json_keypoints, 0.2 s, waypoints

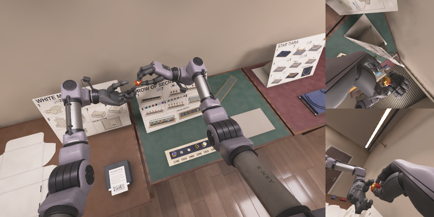R 659 -57 376, 4 92 -39, 23 37 90, 11, tips 15 33 124, 22 61 125, 5 58 124, -12 43 56, -28 40 51. L 661 -3 354, -3 -92 39, -1 39 92, 50, tips 15 -14 124, 23 -80 125, 5 -80 125, -11 -40 66, -27 -38 59. Base. Head -17 60. Camera 223 -20 877, 47 -15 -87, -30 -96 0
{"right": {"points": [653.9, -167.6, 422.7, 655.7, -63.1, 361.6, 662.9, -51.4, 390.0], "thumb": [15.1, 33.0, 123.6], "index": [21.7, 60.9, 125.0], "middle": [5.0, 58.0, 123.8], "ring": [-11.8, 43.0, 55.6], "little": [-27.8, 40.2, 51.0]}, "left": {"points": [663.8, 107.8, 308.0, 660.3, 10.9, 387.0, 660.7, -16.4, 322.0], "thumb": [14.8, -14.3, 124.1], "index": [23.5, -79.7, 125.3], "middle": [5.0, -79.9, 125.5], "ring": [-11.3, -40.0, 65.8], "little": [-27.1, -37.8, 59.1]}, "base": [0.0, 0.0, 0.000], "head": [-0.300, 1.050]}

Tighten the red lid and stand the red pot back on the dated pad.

{"right": {"points": [653.9, -167.7, 422.6, 657.0, -61.1, 366.7, 661.6, -53.7, 384.7], "thumb": [17.1, 50.1, 118.1], "index": [20.7, 48.6, 120.7], "middle": [5.0, 53.0, 121.7], "ring": [-11.7, 43.1, 55.6], "little": [-27.6, 40.3, 50.9]}, "left": {"points": [663.8, 108.0, 307.5, 660.2, 11.1, 386.6, 660.7, -16.3, 321.5], "thumb": [14.9, -14.5, 124.1], "index": [23.3, -79.9, 125.3], "middle": [5.0, -80.0, 125.5], "ring": [-11.5, -40.0, 65.3], "little": [-26.9, -37.7, 58.6]}, "base": [0.0, -0.1, 0.000]}
